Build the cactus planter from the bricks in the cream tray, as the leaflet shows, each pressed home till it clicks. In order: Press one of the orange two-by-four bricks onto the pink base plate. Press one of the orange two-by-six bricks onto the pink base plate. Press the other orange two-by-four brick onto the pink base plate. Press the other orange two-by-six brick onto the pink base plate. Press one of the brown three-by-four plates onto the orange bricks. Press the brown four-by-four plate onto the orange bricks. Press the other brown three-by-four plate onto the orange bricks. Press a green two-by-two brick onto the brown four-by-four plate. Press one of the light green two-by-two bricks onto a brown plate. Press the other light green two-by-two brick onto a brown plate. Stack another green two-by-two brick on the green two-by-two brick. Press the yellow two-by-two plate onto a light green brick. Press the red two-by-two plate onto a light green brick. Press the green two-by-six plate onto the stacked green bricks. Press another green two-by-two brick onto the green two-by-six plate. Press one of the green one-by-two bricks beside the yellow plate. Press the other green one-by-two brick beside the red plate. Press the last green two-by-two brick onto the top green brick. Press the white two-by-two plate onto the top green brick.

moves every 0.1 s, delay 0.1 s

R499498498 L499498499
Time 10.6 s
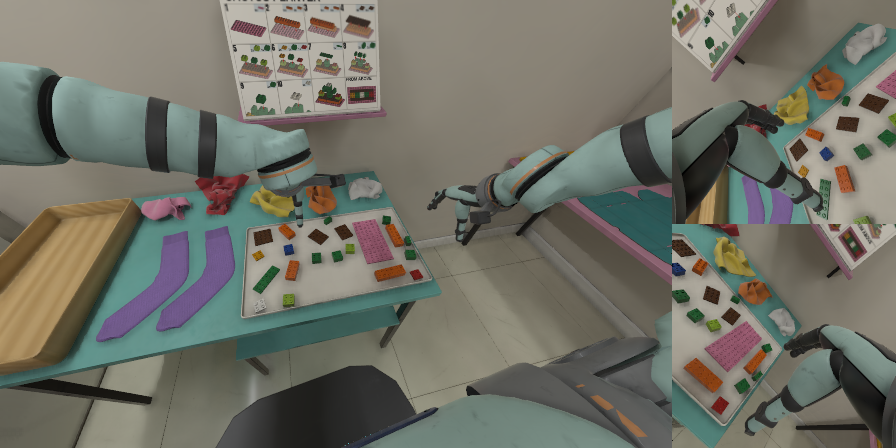C547 R563588334500600500471500596081t513490603i518589604m503590605e596490269 L480583339500600500529500404081t513510603i518411604m503411605e424513284 E483545

B503497500
L499499498 B510491500
B515487500
L502501504 B513489500
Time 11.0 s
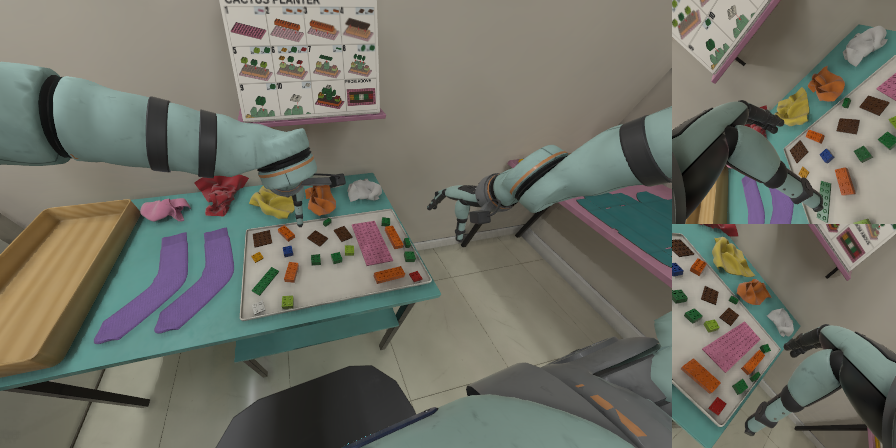C547 R563587335500600500471500596081t513490603i518589604m503590605e596490271 L480582340500600500529500404081t513510603i518411604m503411605e425513285 E483545

R502501504
hold
hold
hold
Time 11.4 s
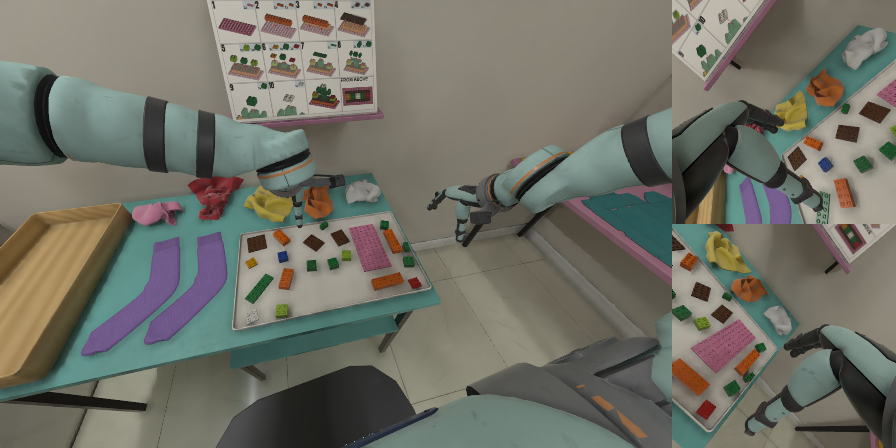C547 R562588333500600499471501596081t513490603i518589604m503590605e595489267 L480583338500600499529499404081t513510603i518411604m503411605e423513281 E483545

hold
hold
hold
hold
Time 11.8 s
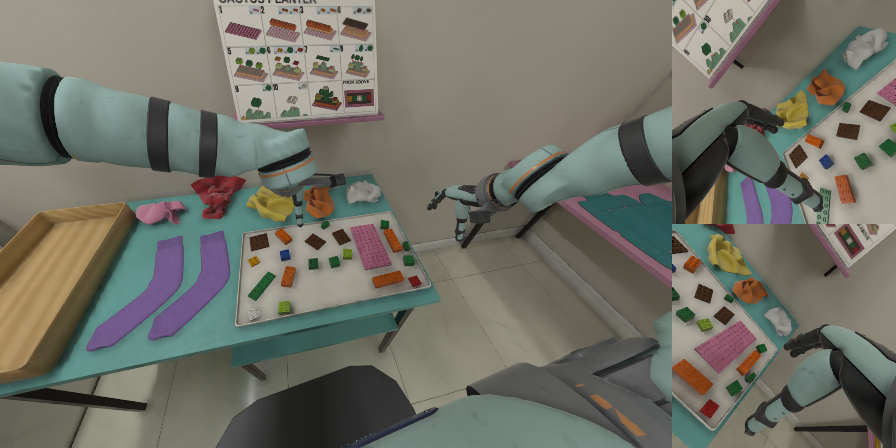C547 R563588334500600500471500596081t513490603i518589604m503590605e596490270 L480583339500600500529500404081t513510603i518411604m503411605e424513284 E483545

hold
hold
R498499496 L498499496
R499504499e502508503 L499505499e503504501
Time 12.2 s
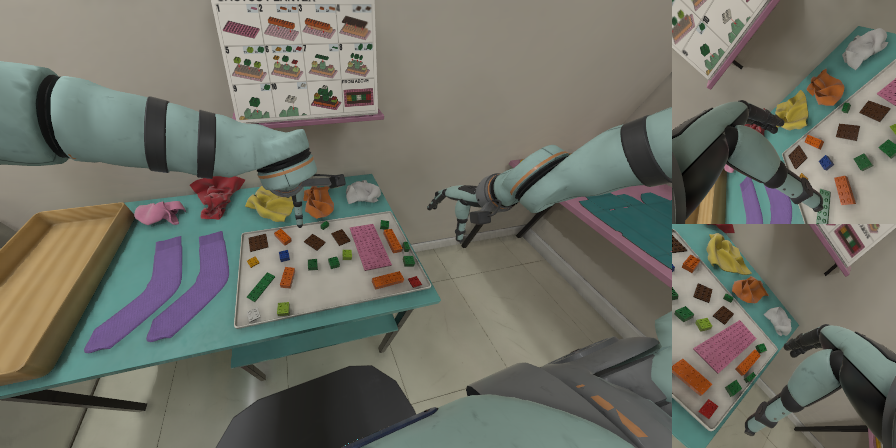C547 R563588334500600500471500596081t513490603i518589604m503590605e596490269 L480583339500600500529500404081t513510603i518411604m503411605e424513284 E483545

R500512501e502514502 L500512501e504508502
R500518501e502521501 L500518501e502514503
R500522500e506526502 L499522500499500500500e502517504
R499525498499500500500e510529504 L499525499e502519505
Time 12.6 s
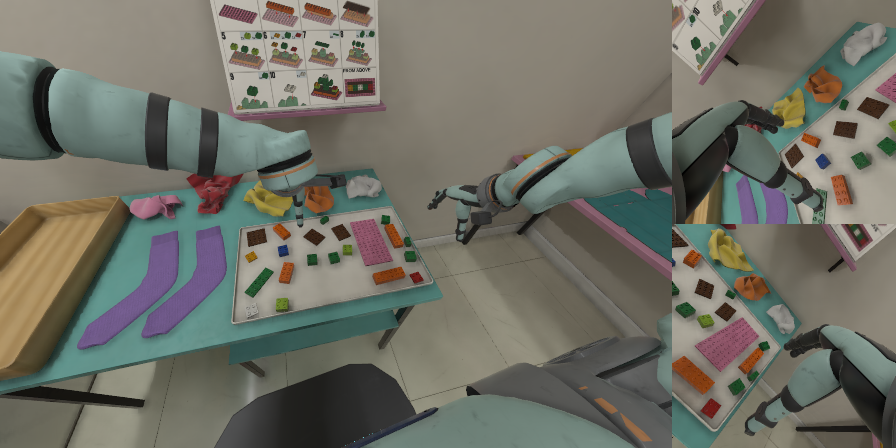C548 R563589332500600500471500596081t513490603i518589604m503590605e598490268 L480584337500600499529499404081t513510603i518411604m503411605e425510282 E483545

R499521498e507526503 L499521498e501518505
R499518498e502522501 L499519498e500517504
R499518498e500521501 L499518498e500517504
R499519498e500522501 L499519499e500519505
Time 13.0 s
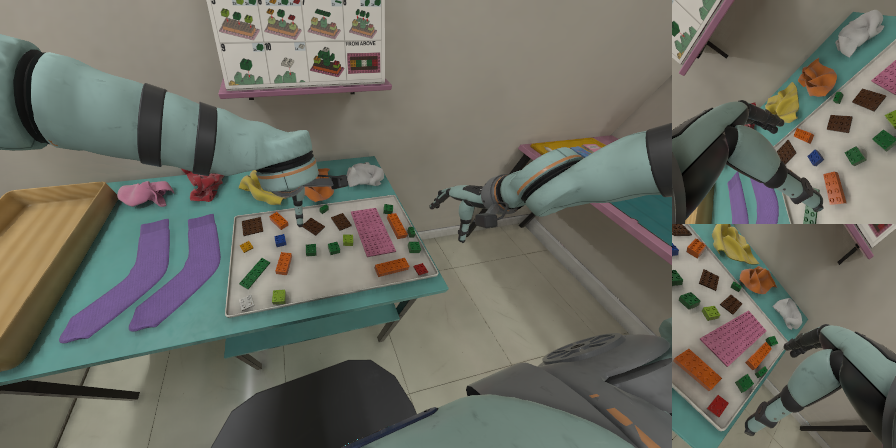C550 R565589328500600499471501596081t513490603i518589604m503590605e602491265 L482584333500600499529499404081t513510603i518411604m503411605e427508281 E483545

R499519499e499521501 L500519499e499519505
R499520500e498521503 L500519499e499519506
R499523501499500499500e497521507 L499518499e499518505
R499524501498500499500e495521510 L499517498e499518505
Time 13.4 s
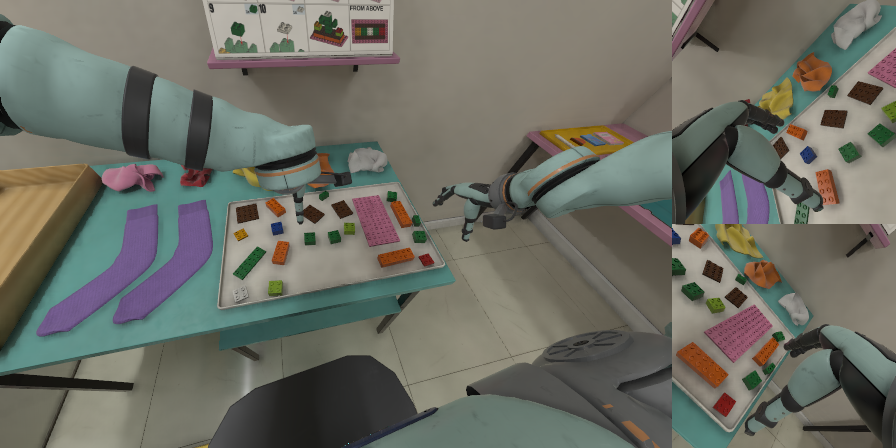C552 R566588324500600499471501596081t513490603i518589604m503590605e604490260 L483583329500600499529499404081t513510603i518411604m503411605e428506278 E483545

R498526502497500499500e495522513 L499517498e499518506
R498527502497500499500e495522514 L499517499e499518505
R499529502497500499500e495523515 L500517499e499518506
R499527502497500499500e493522514 L500516498e499517505
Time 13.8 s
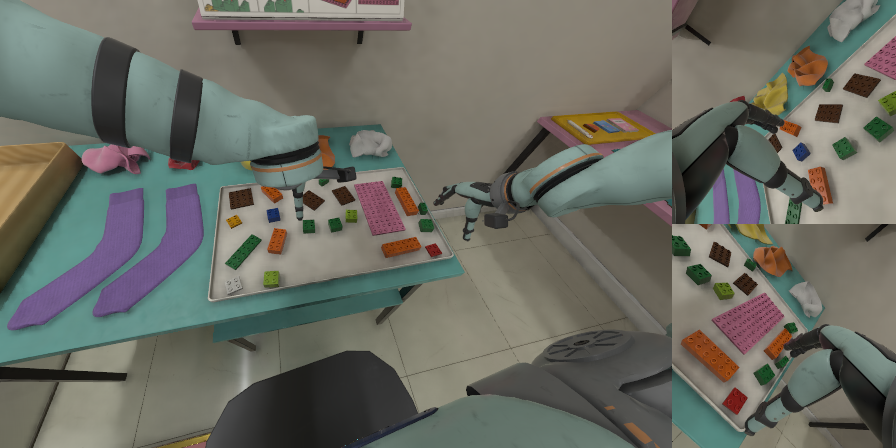C554 R568590319501600494471506596081t513490603i518589604m503590605e604489259 L485580323500600499529499404081t513510603i518411604m503411605e429502275 E483545

R499521502498500499500e487516509 L500511497e499514503
R499512500e488509505 L500504497501500500500e499508501
Re495504503 Le500502500
hold
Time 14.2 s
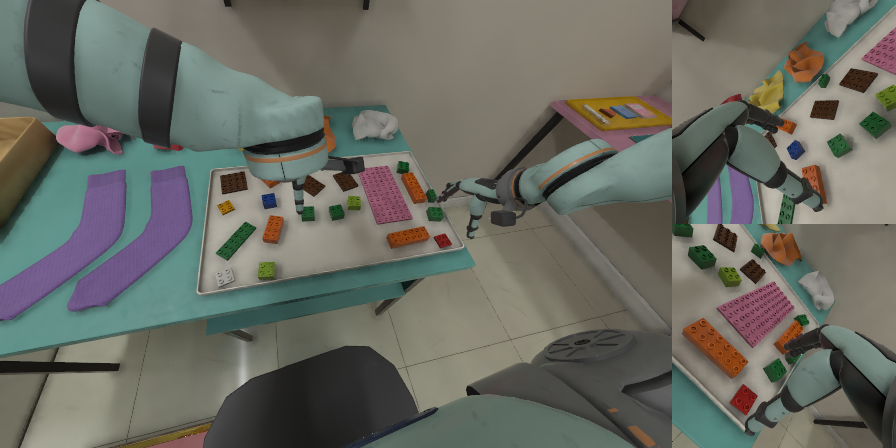C557 R569589315502600491472509595081t513490603i518589604m503590605e601486257 L487575318500600500528500404081t513510603i518411604m503411605e430498271 E483545

L500499498
hold
R499500500
E501494
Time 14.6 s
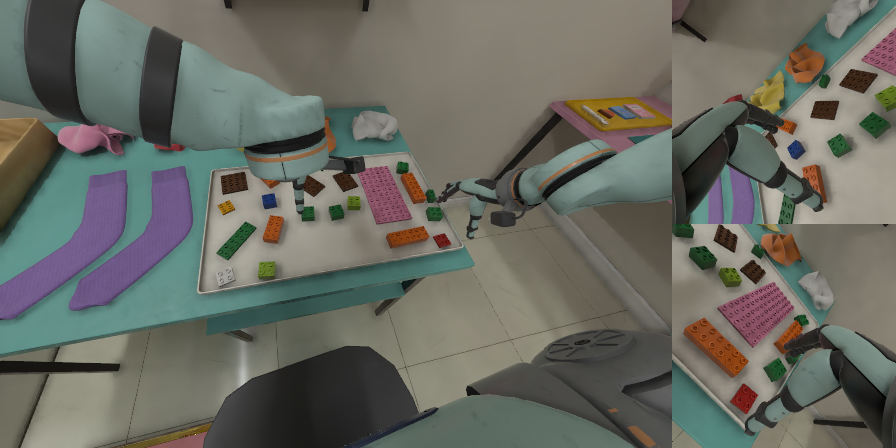C557 R569589316502600492471509595081t513490603i518589604m503590605e600486258 L487575318500600500529500404081t513510603i518411604m503411605e430498272 E483545

E503473
E506443
E508417
E509408
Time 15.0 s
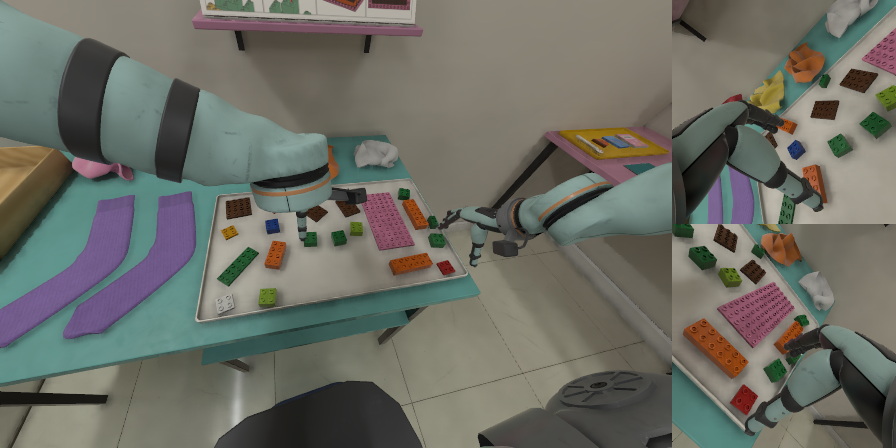C549 R570592312502600491473509596081t513490603i518589604m503590605e601489254 L488578316500600500527500404081t513510603i518411604m503411605e431501270 E483536

E508422
E505452
hold
hold
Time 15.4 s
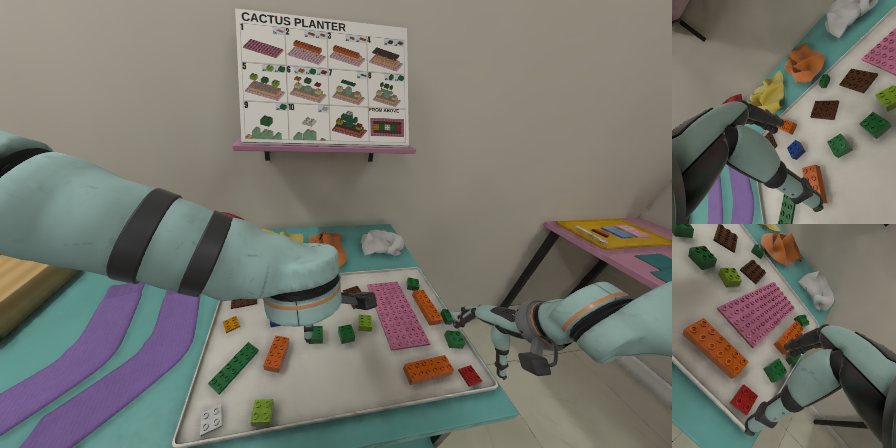C531 R573599307502600491476509597081t513490603i518589604m503590605e602496247 L492585313500600500524500403081t513510603i518411604m503411605e433508269 E485519

hold
hold
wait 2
R499499503504495501500t500504501i500497501m500496500 L492497498t500497501i500503501m500504500
R498499508508489502500t500509501i500491501m500491500 L482494497t500491501i500509501m500509500
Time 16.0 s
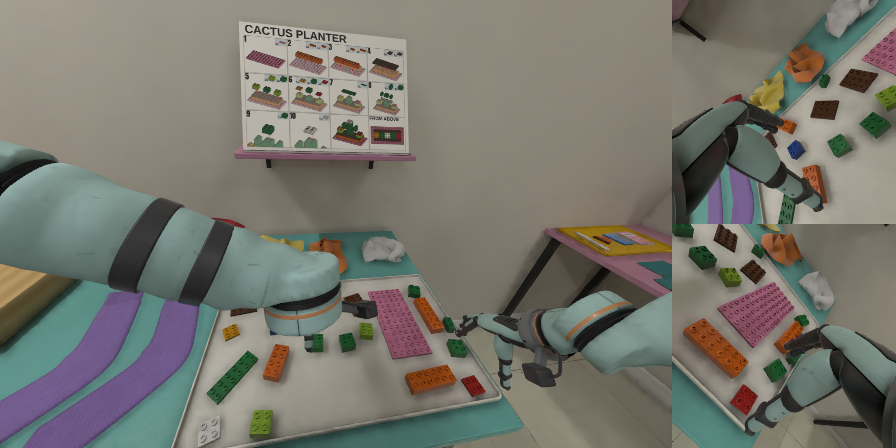C530 R573599306502600491476509597081t513490603i518589604m503590605e603496247 L492585313500600500524500403081t513510603i518411604m503411605e433508269 E485518

R497499517506480502500t500511501i500489501m500488500 L468490495500499500500t500488501i500511501m500512500
R496498526503471501500t500513500i500488500m500488500 L454487494t500488500i500512500m500512500
R493498532501466500500t500503500i500499500m500499500 L443488494500498500500t500496500i500501500m500501500
R491499533501465500500t500517500i500490501m500495500e480507542 L438490493t500484500i500510500m500506500
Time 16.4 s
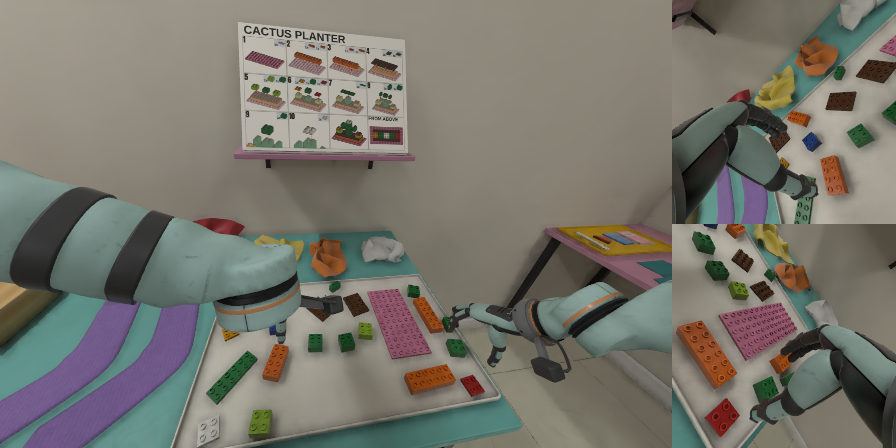C530 R572599315500600499449501586064t513501605i518577606m503578605e604499252 L478582312500600500525500403064t513499605i518423606m503422605e420506263 E485518

R492503533500464500500t500503500i500497500m500496500e499522538 L437493493t500496500i500503500m500504500
R495506532500464501500t500512500i500493500e508533538 L439495492500498501500t500488500i500507500
R496510532500464501500t502524495i499485498m500490499e507540539 L439497492t502476495i500516498m500511499
R496513532501465500500t500496500i500501500m500499500e500544540 L438499492499498501500t500503500i500499500m500501500
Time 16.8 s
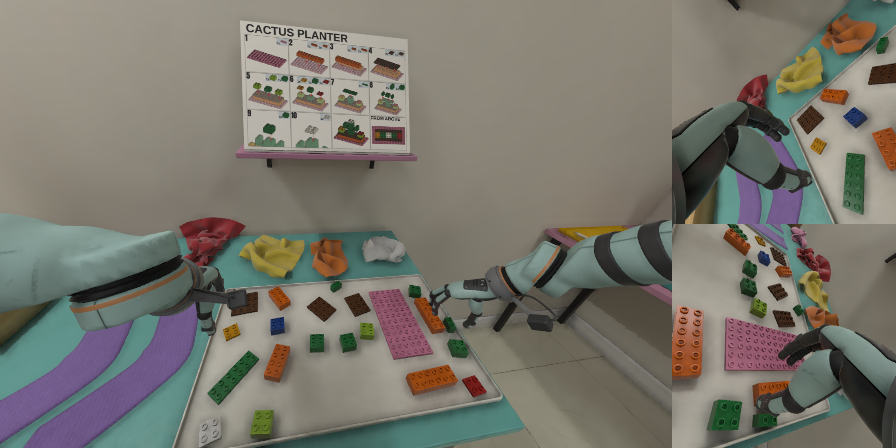C530 R570601329501600499411501546050t513510605i518571606m503573605e601506269 L452579309500600501527500404050t513490605i518428606m503427605e400506248 E485518

R495513532501466500500e491545540 L436500493499498500500i500496500
R494512529501469500500t499484501e479541539 L436499493500498500500t499516501
R495509520501477501500e478532529 L437499492500498501500
R496506512501485501500e488526518 L439499492500498501500
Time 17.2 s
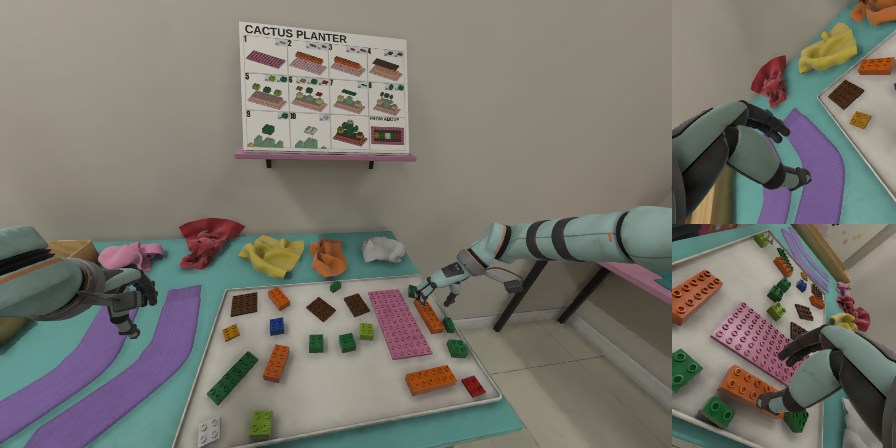C530 R568607344501600499400501496050t513509605i518571606m503572605e597525286 L425579306501600500529500404049t513490605i518429606m503429605e383513229 E485518

R498502506501493500500e497518507 L443498492
Re499506503 L450497493500498501500t500501500
L464499495
L478499497
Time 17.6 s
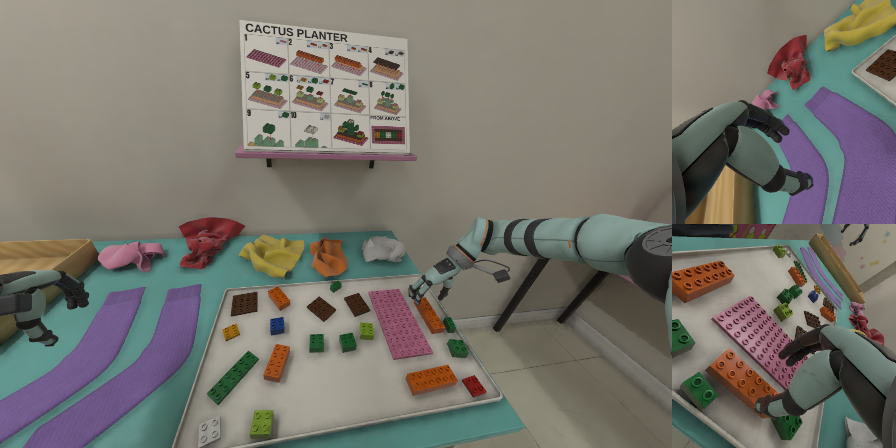C530 R567609347501600500402501483052t513507604i518572606m503572605e595531290 L400579303500600500531500405052t513493604i518428606m503428605e376520214 E485518

L490499499
hold
hold
L501498498500500500500
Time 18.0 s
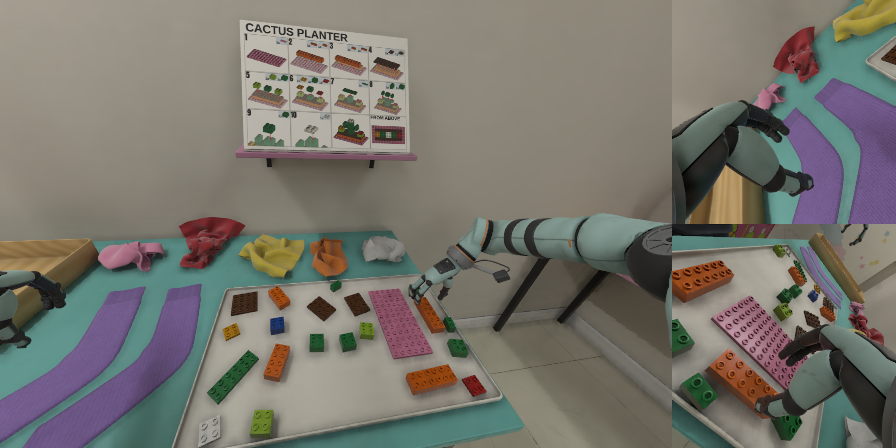C530 R567609347500600500401501483053t513507604i518572606m503572605e595531290 L394579303500600500532500405053t513494604i518428606m503428605e375522211 E485518

hold
hold
hold
R500498498 L500498499
R500497497 L500497499
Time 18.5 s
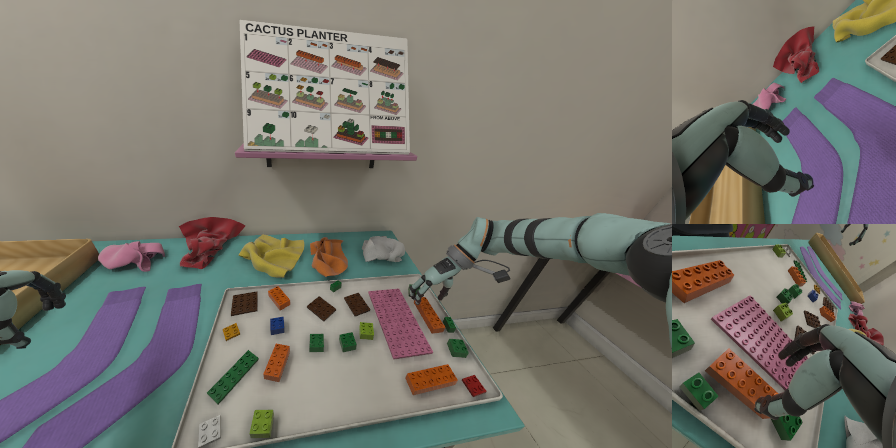C530 R567609347500600500401501483053t513507604i518572606m503572605e595531290 L394579303500600500532500405053t513494604i518428606m503428605e375522211 E485518

hold
hold
hold
R504511495t500506500i500498499m500495500
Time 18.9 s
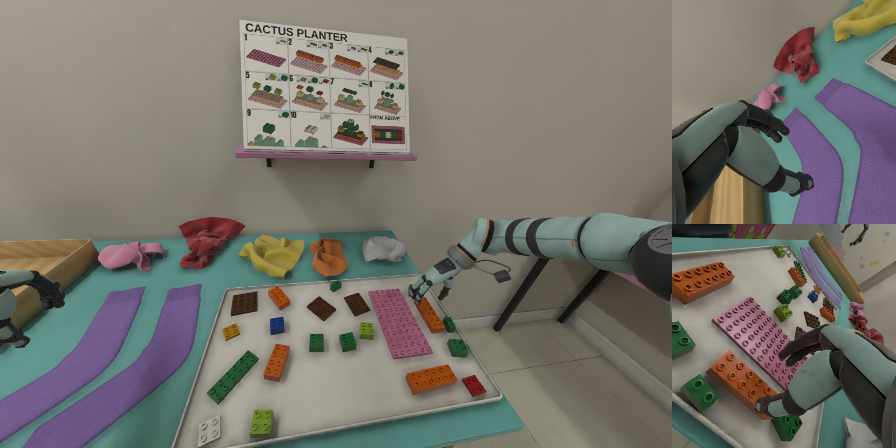C530 R567608347501600500401501483053t513507604i518572606m503572605e595530290 L394578303500600500532500405053t513494604i518428606m503428605e375522211 E485518

R507523492
R506521493i500497500m500495500
R502510496t500505500i500495500m500495500
Rt500504500i500495500m500495500
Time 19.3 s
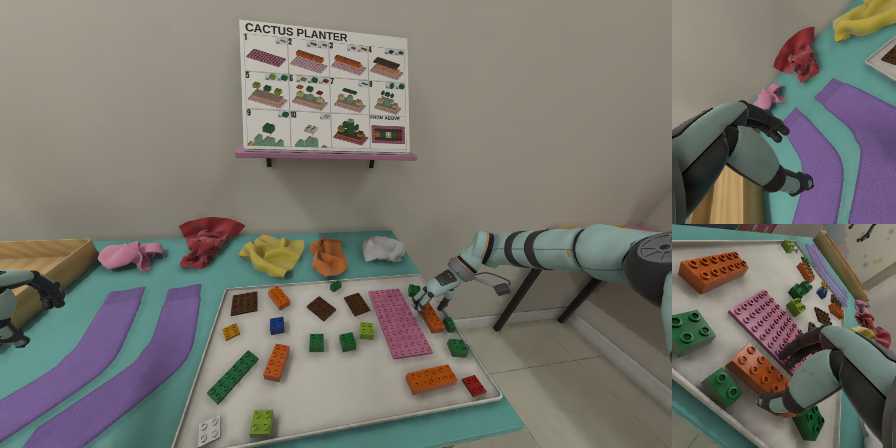C530 R569616345500600500401500483044t513512604i518570605m503567605e596533290 L394578303500600500532500405053t513494604i518428606m503428605e375522211 E485518

Rt500504500i500495500m500495500
Rt500504500i500495500m500495500
Rt500504500i500495500m500495500
Rt500504500i500495500m500495500
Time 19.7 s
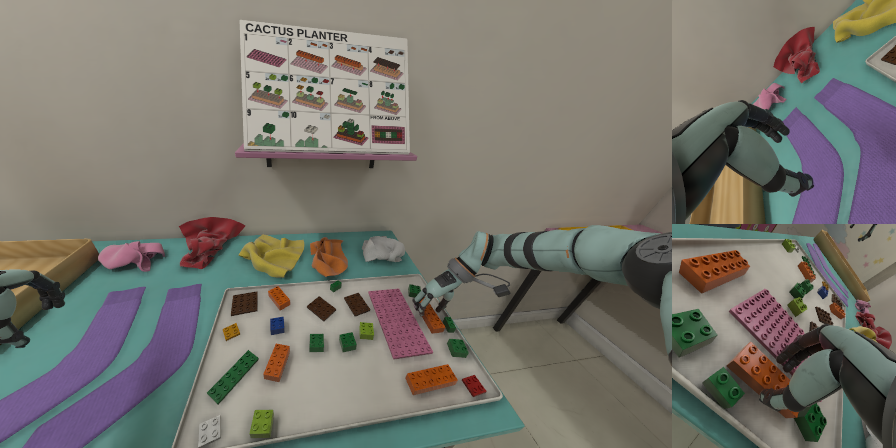C530 R569616345501600500401501483033t513517604i518563605m503561605e596534290 L394578303500600500532500405053t513494604i518428606m503428605e375522211 E485518

Rt500504500i500495500m500495500
Rt500504500i500495500m500495500
Rt500504500i500495500m500499500
R501497498t500496500i500505500m500506500
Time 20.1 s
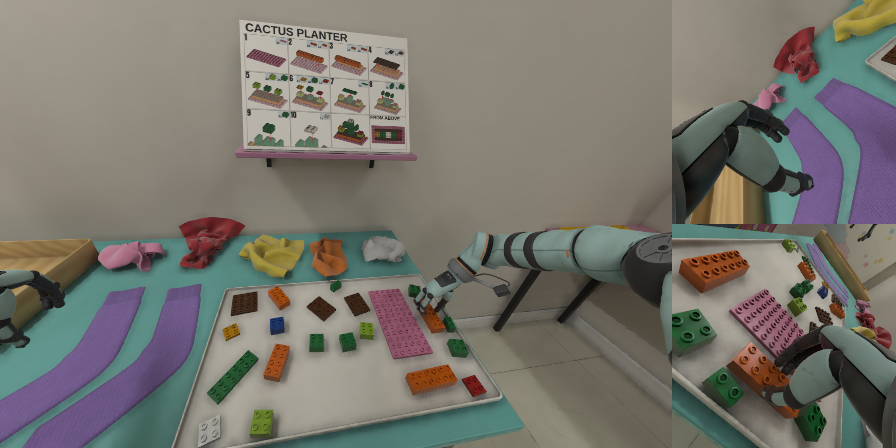C530 R569616345500600500401500483024t513520605i518557605m503557606e596534290 L394578303500600500532500405053t513494604i518428606m503428605e375522211 E485518

R501492499t500488500i500512500m500514499
R501485498500501501500t500483499i500517499m500517499
R501476495500502501500t500488500i500511500m500511500
R502468491500506500500t500495500m500504500
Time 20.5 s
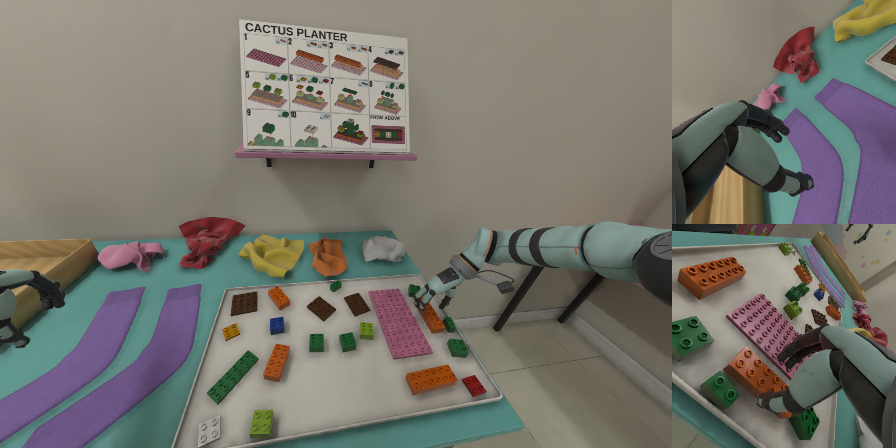C530 R569612344500600500401500484048t513509605i518570605m503571605e597532289 L394578303500600500532500405053t513494604i518428606m503428605e375522211 E485518

R505463483500515500500
R507464475500522500500
R508470472499523500500 L501498498
R508476472499523500500
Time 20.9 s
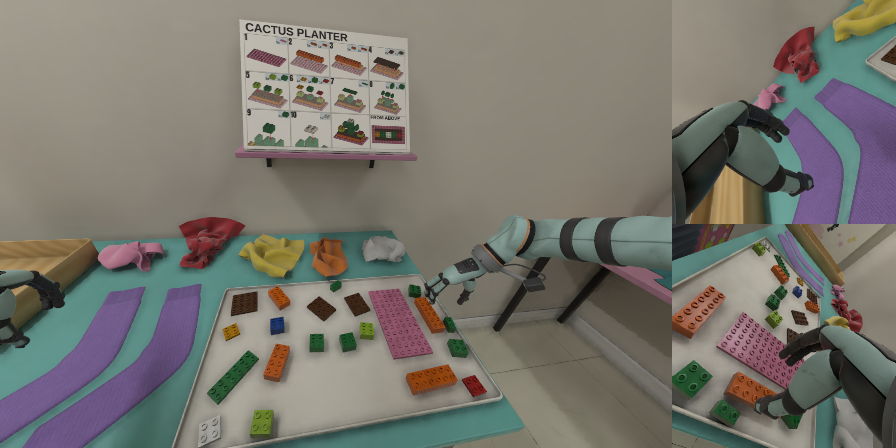C530 R572598337500600501400500509053t513507605i518572605m503573605e608522276 L394578303500600500532500405053t513494604i518428606m503428605e375522211 E485518

R508482475499521500500e549534456
R501489479499516501500
R501492484499515501500e532572478
R505494489500512500500e513538486
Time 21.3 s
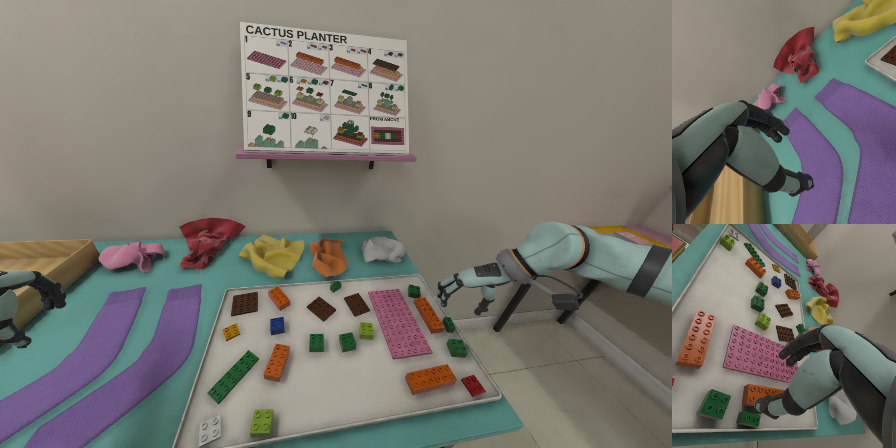C530 R572592328499600501407499536053t513507605i518572605m503572605e628538259 L394579303500600500532500405053t513494604i518428606m503428605e375522212 E485518

R503495494500506499500
hold
hold
hold
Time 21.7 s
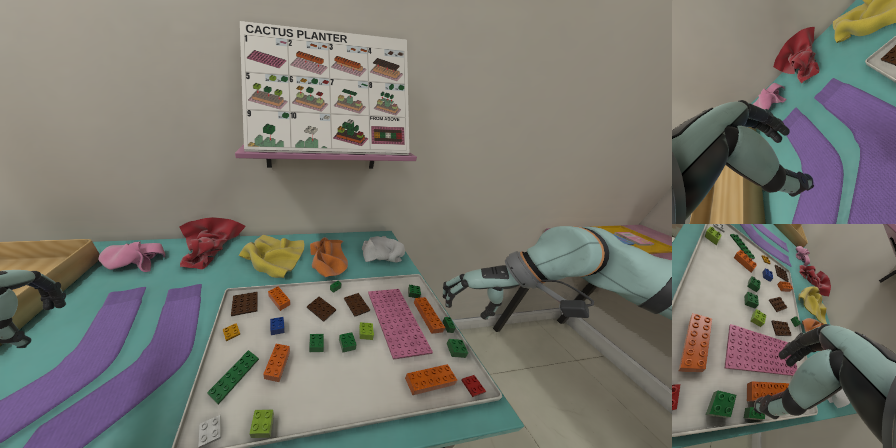C530 R574590326500600500410500544053t513507605i518572605m503572605e632548254 L394579303500600500532500405053t513494604i518428606m503428605e375522212 E485518

R500499499
R497497499501499502500
R492494500503497505500
R487491502505495509500e500501501
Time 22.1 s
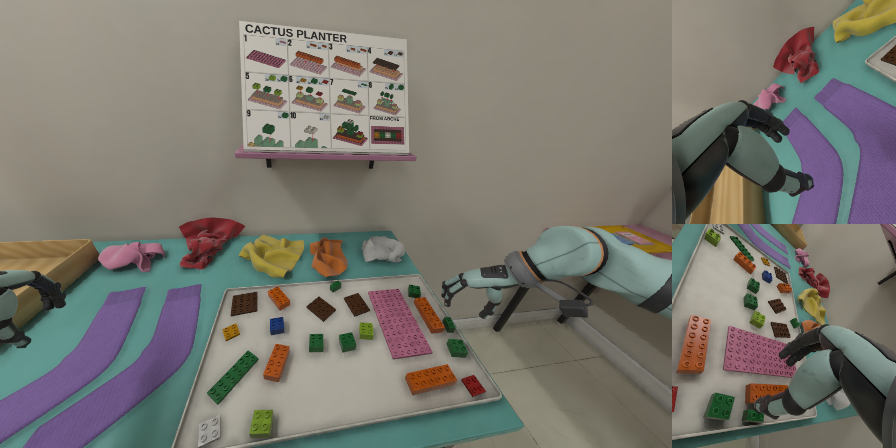C530 R573590326498600502410497543053t513507605i518572605m503572605e632548254 L394578303500600500532500405053t513494604i518428606m503428605e375522212 E485518

R483487504507494512500e499500503
R480483506510494514500e499501503
R478478508512495517500e500504502
R477473511514496520500e500507503
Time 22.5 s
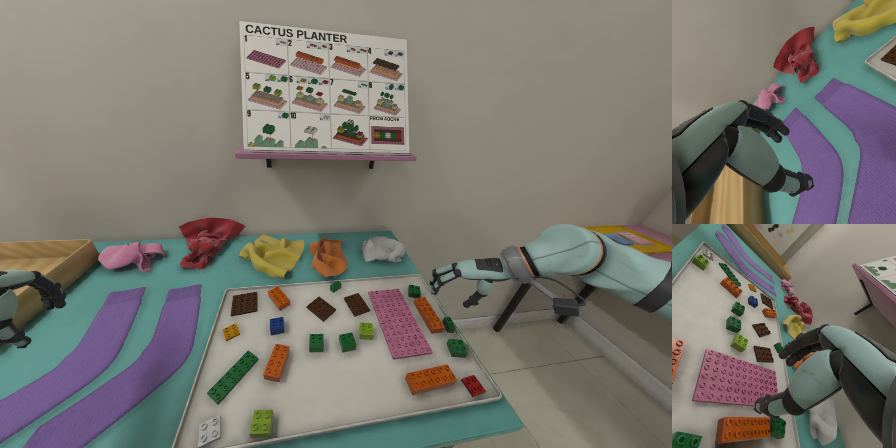C530 R564584329479597513409476533053t513507605i518572605m503572605e632548255 L394579303500600500532500405053t513494604i518428606m503428605e375522212 E485518

R478468514516498522500e499506504
R480465518518502523500e499508505
R485462523518506523500e499509505
R492461527517511522500e498510507
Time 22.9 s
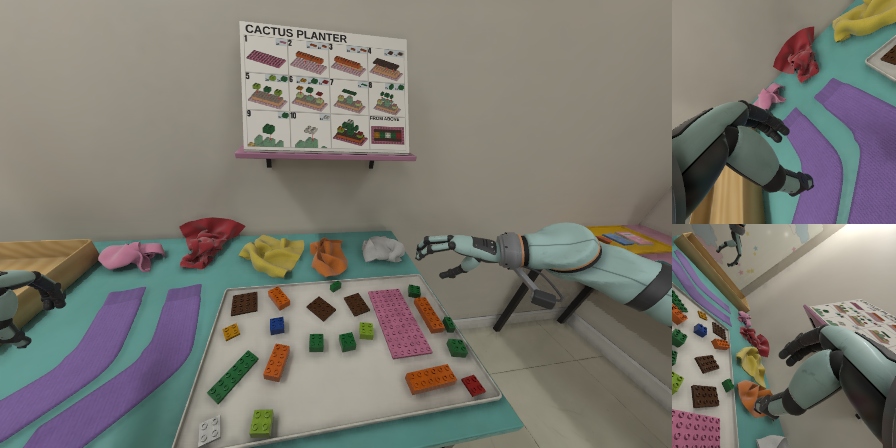C530 R554570338450579535422441523053t513507605i518572605m503572605e631551257 L394579303500600500532500405053t513494604i518428606m503428605e375522212 E485518

R500465530515516521500e499512507
R507471533512520518500e499511506
R514480535507524513500e497510509
R518492534501525509500e497512510
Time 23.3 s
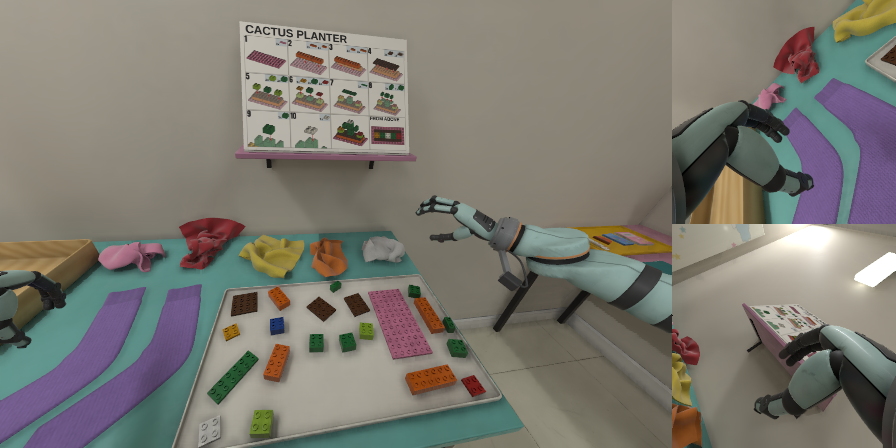C530 R555555353444555562448419525053t513507605i518572605m503572605e631554259 L394579303500600500532500405053t513494604i518428606m503428605e375522212 E485518

R520505530495524504500e496512509
R518519525489522499500e495511511
R513529517484518494500e495510511
R507537507479512490500e494509512
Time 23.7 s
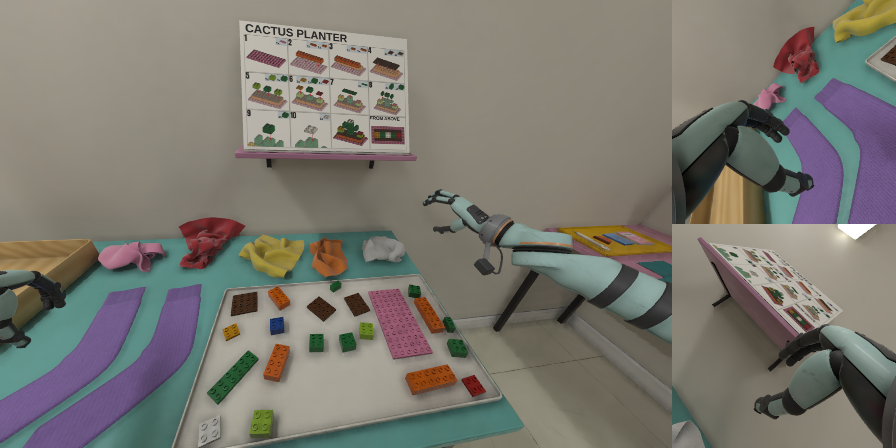C530 R563561366465561571463421549053t513507605i518572605m503572605e629557263 L394579303500600500532500405053t513494604i518428606m503428605e375522212 E485518

R503542498476506487500e494507512
R504541493476500484500e494503512
R508537491476496482500e494499512
R509529488477491483500e493496513
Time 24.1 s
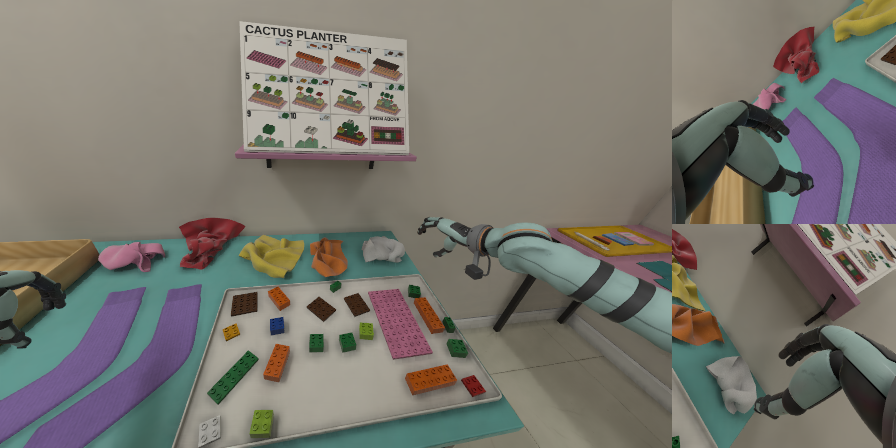C530 R566580365485587547453452574053t513507605i518572605m503572605e627560267 L394579303500600500532500405053t513494604i518428606m503428605e375522211 E485518

R506522483479487485500e494496511
R502517479482484488500e494497511
R500510479484482492500e494497510
R499504480487481495500e494498510
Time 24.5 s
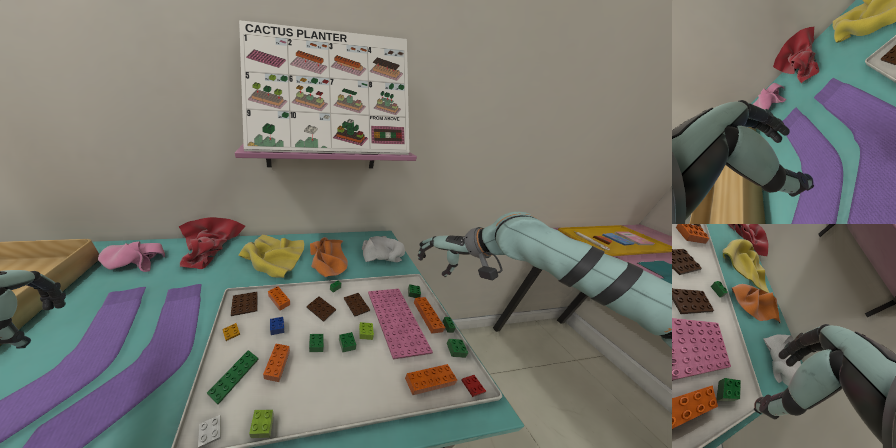C530 R569590357498598518431486571053t513507605i518572605m503572605e625558271 L394578303500600500532500405053t513494604i518428606m503428605e375522211 E485518

R498501481490481496500e494498510
R497499484492484498500e495499508
R497496488494487500500e495499508
R498497490496490500500e496500506
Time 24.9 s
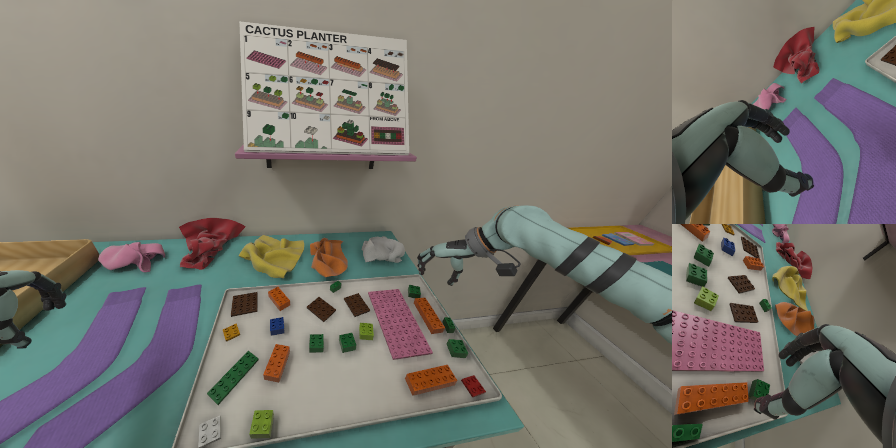C530 R568592350500600503414499551053t513507605i518572605m503572605e623556274 L394579303500600500532500405053t513494604i518428606m503428605e375522211 E485518

R499498493497494500500e498501503
hold
R500498499500499500500
hold
